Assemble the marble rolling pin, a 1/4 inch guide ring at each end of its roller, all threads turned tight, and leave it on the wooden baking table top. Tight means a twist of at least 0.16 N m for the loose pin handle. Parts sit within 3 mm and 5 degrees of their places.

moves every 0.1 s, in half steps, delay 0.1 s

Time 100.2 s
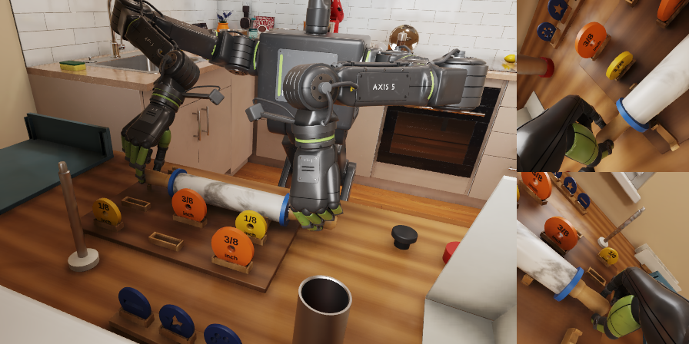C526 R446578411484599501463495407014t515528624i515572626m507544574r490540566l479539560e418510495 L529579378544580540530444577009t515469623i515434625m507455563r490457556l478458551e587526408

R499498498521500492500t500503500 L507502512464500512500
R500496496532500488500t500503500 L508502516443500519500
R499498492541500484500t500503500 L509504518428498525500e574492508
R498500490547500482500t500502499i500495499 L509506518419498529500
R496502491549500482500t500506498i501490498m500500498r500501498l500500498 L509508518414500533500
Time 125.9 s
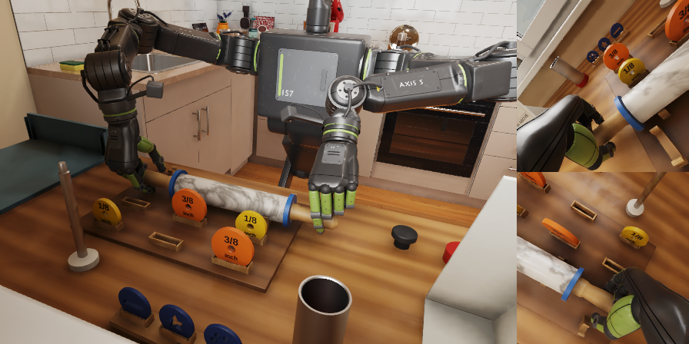C526 R449580412537578550471561426022t516525624i515579625m507545567r490542558l478541552e424515482 L531583379511599495537501593019t516477624i516432625m507455565r490459558l478460553e611521412

R500502504463502514500m500499504r500500504l500500502 L499502496545502483500t499500500i499499500m500501505l500500502e456490491
R501500504459500516500i500499500m500499504r500500504l500500502 L499502498550500481500t500498500i500502500m500501504r500500504l500500502
R504500505461500515500i500496500m500500502 L500500500547500482500i500502500m500501503r500500502
R504500505466500513500i500495500m500500502r500500502 L500500500541500484500r500500502l501500502
R504500505474500510500i500496500m500499502l500500501e489494528 L502500499534500487500
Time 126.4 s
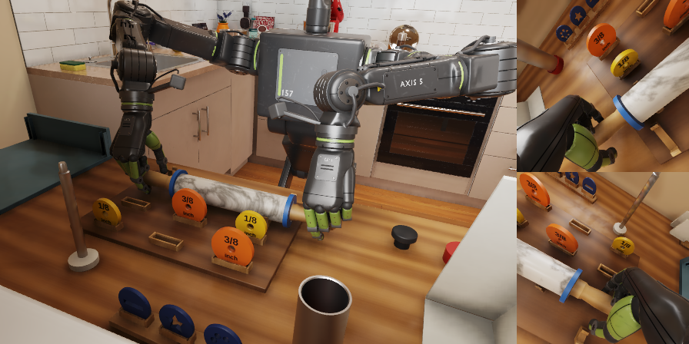C526 R448581411525595519465527411028t515519625i515579625m506544573r490540565l478540558e418512495 L531583380527590534534458584026t515482624i515425625m507456573r490460565l478461557e600520409

R503500503478500509500r500500501 L501500502526500490500l500500502
R503500503483500506500 L503500501519502493500
R501500504491500504500t500505499i500495500l501499501 L503502501511500496500t500495500i500505500
R501498504496500501500t500506499m500501500 L503500501506500498500
Rt500505500i500495500 L503498501t500495500i500505500
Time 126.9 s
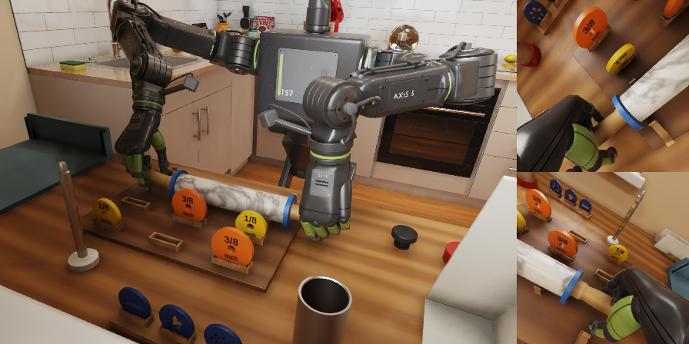C526 R448581411518598501464508407024t515520625i515574625m506543575r490540566l478540559e415512501 L531583381534577553530437572024t515481624i515427625m507456574r490460566l478461560e591522408

Rt500503500i500499500 Lt500496500i500505500
Rt500503500i500501500 Lt500496500i500505500
Rt500504500i500501500 Lt500496500i500505500
Lt500496500i500505500
Rt500504500i500499500 Lt500496500i500505500
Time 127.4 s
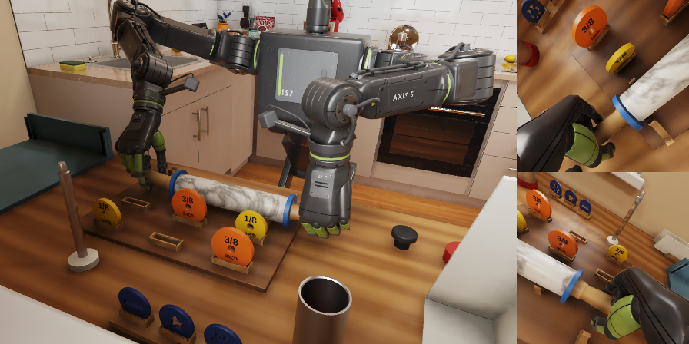C526 R448581411518598501464507407017t515527624i515573626m506544574r490540566l479539559e415512501 L531583381535577554530436571013t515473624i515435625m507456574r490460566l478461560e590522408

Rt500504500 Lt500495500i501506500
Lt500496500i500500499
Rt500503500 Lt500498500
Rt500503500 Lt501488496i502515495m500500499r500500499l501500499
Rt500503500 Lt502476491i505528490m500500497r500500497l501500497
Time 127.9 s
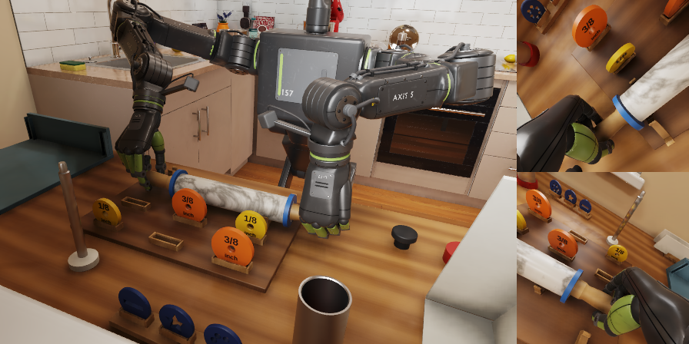C526 R448581411518598501464507407011t515532624i515573626m506544574r490540566l479539559e415512501 L531583381535577554530437571008t515469625i515437625m507456574r490460566l478461560e590522408

Rt499503500 Lt504468485i507535483m500500497
R503498501t499503500 Lm500500497r500500497l501500497
Rt500503500 Lt503469485i506531484m500500497r500500497
Rt501504499i501494499 Lt503470486m500500497r500500497l500500498
Rt502517493i502481495m500500498r500500498l500500498 Lm500500497r500500497l500500498
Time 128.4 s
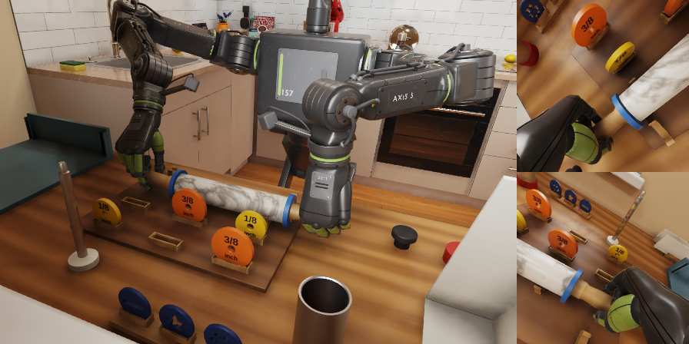C526 R448581411518598501464507407008t515536625i515573626m506544574r490540566l479539559e415512501 L531583381535577554530436571000t516464623i516443624m507455568r490460562l480461556e590523408

Rt503528486i504469489m500500497r500500497
Rt504531484i505467487m500500497r500500497l501500497 Lm500500498r500499497l500499498
Rt504532484m500500497r500500497
Rm500500497r500500497l501501498 L501494502498500501500
R501494502502500499500m500500497r500500497l500500498 L501494502494500502500t503473487m500500498r499499499l500499499
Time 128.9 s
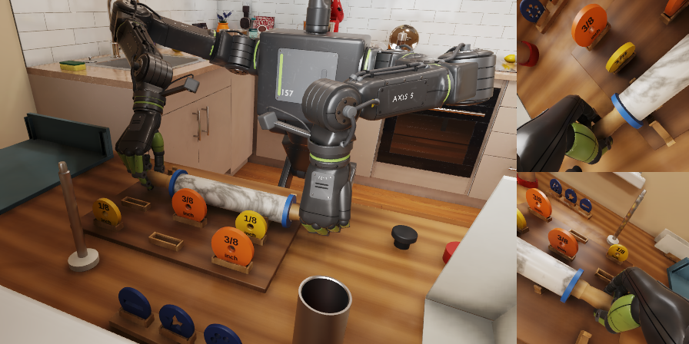C526 R448581411518598501464508407003t515538623i515567624m506545570r490540563l479539556e415512501 L531583380535577554530436571000t516463623i517444624m507454564r491459558l479460553e590523408

R500492500507500497500m500500497r500500497l500500498 L501492502489500504500
R500492500511500496500 L503492503485500506500
R502490499519500493500t504530485m500500497r500501497l500501498 L503490503476498509500i505528485r500499499l500499499
R500490500524502491500 L503490503468498512500
R500490500526500490500 L503490503469500514500
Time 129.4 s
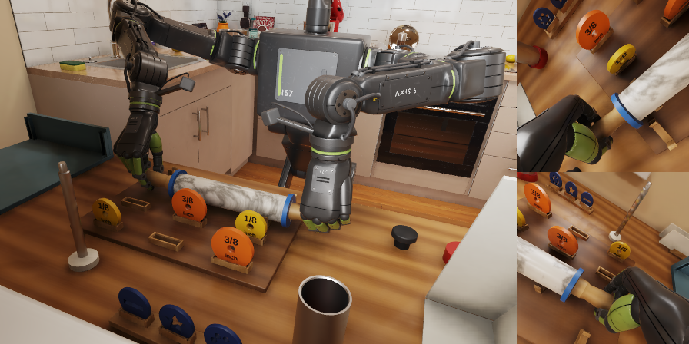C526 R448581411521597511464518408001t515539623i515567624m506545565r490540559l479540553e416511498 L531583380531584545532447578000t517463622i517445624m507454562r490458557l478459552e595521409

R500494500526500490500t504529485m500500498r500501499l500501499 L503492503469500514500e535486508
R500494500524500491500 L503492503468498512500
R498494501524500491500e519502465 L501492504468498512500
R498494501524500491500r499501499l500501499 L501492504469500514500
R500496500524500491500 L503494503469500514500
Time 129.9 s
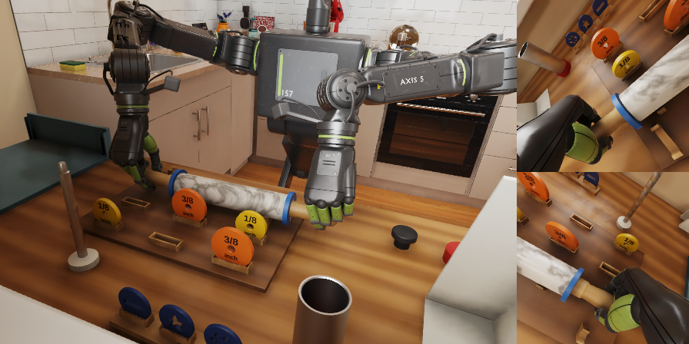C526 R448581411530589533467543416001t515540623i516567625m506545563r490541557l478541551e420512490 L531583380521596518536475590000t517463622i517446623m507454562r490458556l478458551e605518411

R500496500526500490500 L503494503469498514500
R498496501526502490500 L503494503469498514500
R498496501524502491500 L501494504468500512500t503472487i505526487r500499499
R498496501522500491500 L501494504470500511500
R498496501515500494500 L503494503482498509500
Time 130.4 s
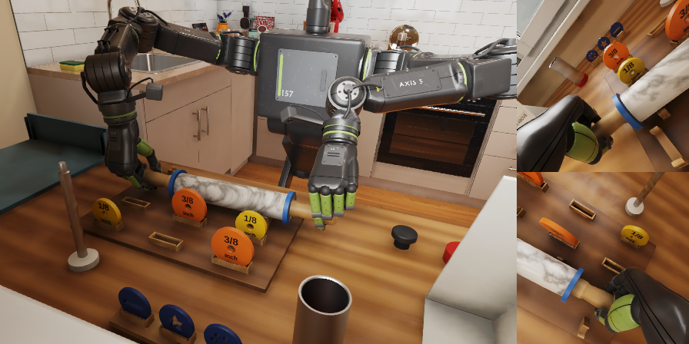C526 R449580412539575553472564429001t515540623i516567625m506545563r490542556l478542551e426516480 L531583379509599490537506593000t517463623i517446623m507454561r490458556l478458551e612520412

L503492503
Le498492501
L501492502500500500500
hold
hold
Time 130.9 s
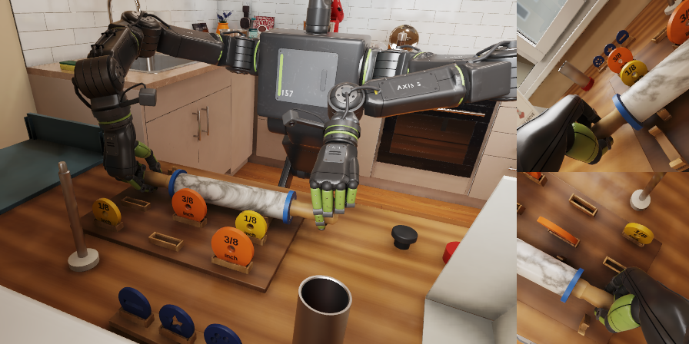C526 R449580412540571558474570433001t515540623i516567625m506545563r490542556l478542551e428517477 L531583379506598482536515592000t517464623i517446623m507454561r490457556l478458551e613520412

hold
R501494504t503521491i503478493r500501500 Lt501479492i503518492
R504494505t501506498i501493499r500501500 L503494503t500494498i501506498
R503494503494500502500t500499500i500501500r500499500 L503494503502500499500t500501500i499499500
R503494501487500505500t500497500i500502500r500499500 L501494504504502499500t500503500i498498500
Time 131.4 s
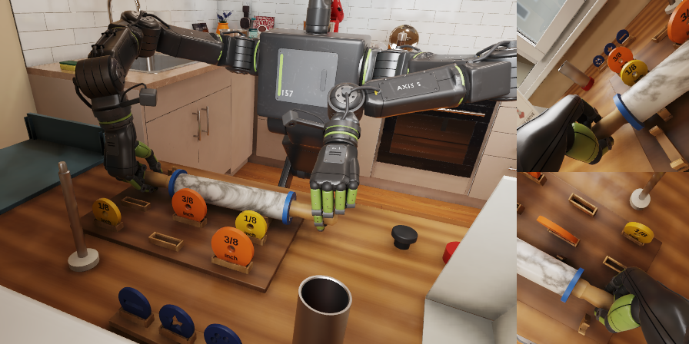C526 R449580412540571558473570433003t515539623i515569625m506545563r490543556l478542551e428517477 L531583379506598482536515592001t517465623i518445624m507454562r490457556l478458551e613520412

R501494504478500509500t500493500i500504500m500500501 L501494502507500497500t500504500i499496500r500500501
R501496504472500511500t500480501i500510500m500500502r500499502l500499501e478480538 L501496502509500496500t499514500i499484500m500502504r500501502l500501501
R500498506463500516500t500483501i500510500m500499509r500499506l501498505 L499498503513500495500t498515500i499483499m500503506r500502506l501502505
R500500506458502518500i500506500m500499507r500499505l501497505 L501500502515500494500t498513500i499485500m499500507r500501504l500501504
R502500506455500517500i500502500m500501506l501498505 L500500500515502494500t499503501i500496501m499500506r500501507l501502504
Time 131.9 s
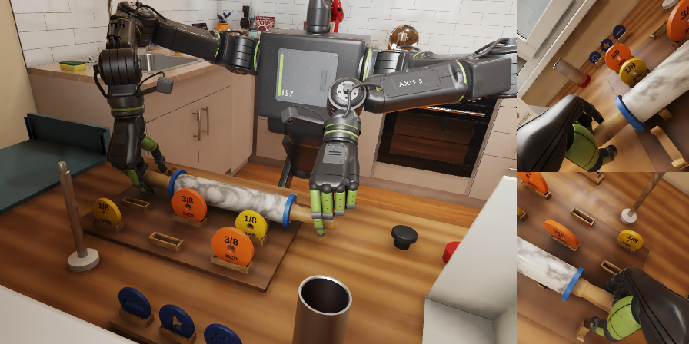C526 R449580412531587537467547418026t515521624i515580625m506544568r490540560l478540554e422513486 L531583379510599491536505593025t516481624i515425624m507457567r490459560l479460554e612519412

R501500504456500514500i500496500m500500504r500500502l500499504e477488552 L498500501513502495500i500502501m500500506l500501504
R501500504462500512500i500494500m500500505r500500502l500500503 L498500501511500496500r500501503l501501504
R502500506470500511500m499500505r500500502e484508532 L500500500509500496500t500498500m500500502r500500502l500500502
R501500504478500509500i500497500m499500505r500500502 L503500501507500497500
R501502504487500505500t500504500i500495500m500500502r500500503e489518515 Lt500495500i500505500
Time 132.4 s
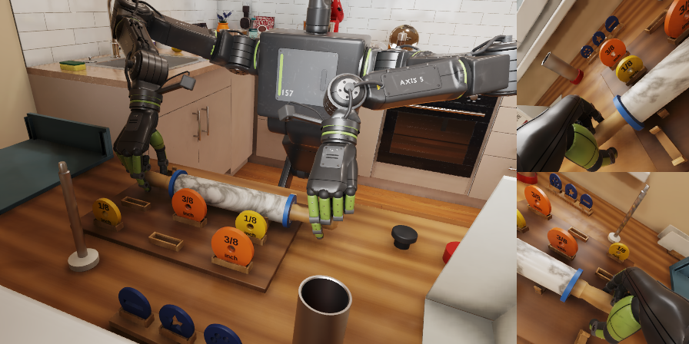C526 R448581411519598505464512408026t515519624i515576625m506544575r490540564l478539559e416511499 L531583379514599501537494593026t515482624i515425625m506457574r490460566l479461559e610519412

R501502502494500502500m500500499r500500502 L500498500502500499500
Rt500504500i499500500 Lt500496500i500505500
Rt500503500i500501500m500500499 Lt500496500i500505500
Rt500503500 Lt500496500i500505500
Rt500503500 Lt500496500i500505500
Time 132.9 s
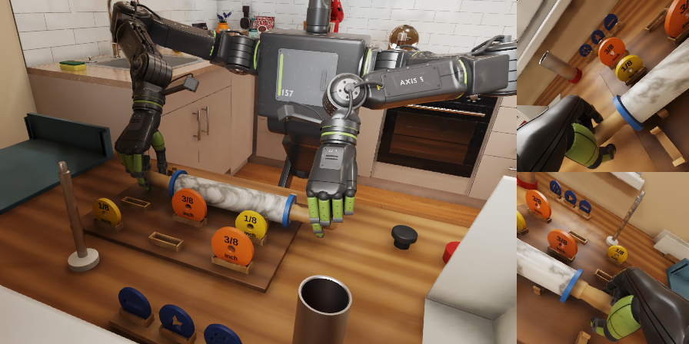C526 R448581411518598501464507407020t515524624i515574626m506544574r490540566l478539559e415513501 L531583379514599503537492593016t515476625i515432625m506457574r490460566l478461559e609519412

Rt500503500 Lt500495500i500505500
Rt500503500 Lt500495500i500505500
Rt500503500 Lt499495500i500505500
Ri500496499 Lt499495500i500506500
Rt501512497i501485497m500500499r500500498l501500499 Lt500493498i501507498r500500499
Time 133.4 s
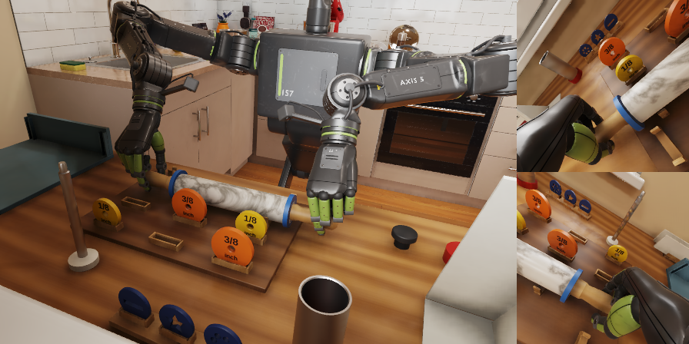C526 R448581411518598501464507407015t515529624i515574626m506544574r490540566l478539559e415513501 L531583379514599503537492593007t515470625i515438626m506457574r490460566l478461559e609519412

Rt502523491i503474492m500500497r500500497l501500497 Lt502481493i503520492m500500498r500500497l501499498
Rt503529487i504468488m500500497r500500497 Lt504469486i506530484m500500497
Rm500500497r500500497l501500497 Lt504467484i506531483m500500497r500500497l501499497
R503494503t503526488i499472488m500500497r500500497 Lt504468485i506529485m500500497r500500497
Rt504527487m500501497r500500497l500501498 L501494504499500503500m500500497r500500497l500500498
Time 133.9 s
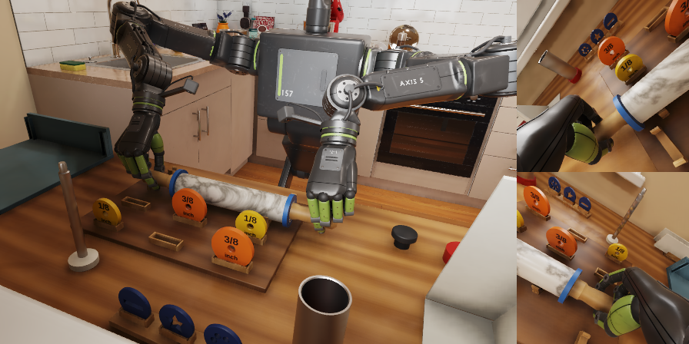C526 R448582411517599502463508407003t516535622i531563624m506544566r490540562l479539555e415513501 L531584379515599503537492593001t516465623i517444624m506456569r490460563l479460556e609519412

R503490501501500497500t505527487r500500497l500500498 L501492504495500504500t503470486m500500497r500500497l500500498
R498490501507500495500i505477490m500501498l500500498 L503490503489500504500m500500497r500500497l500500498
R500490500511500496500t507527487r500501497l500501498 L503490501483500506500
R500490500519500493500 L503490501476498509500m500500498r500499498l500499498
R504488499524500489500i493477489l500501499 L501492504470498511500e510500503
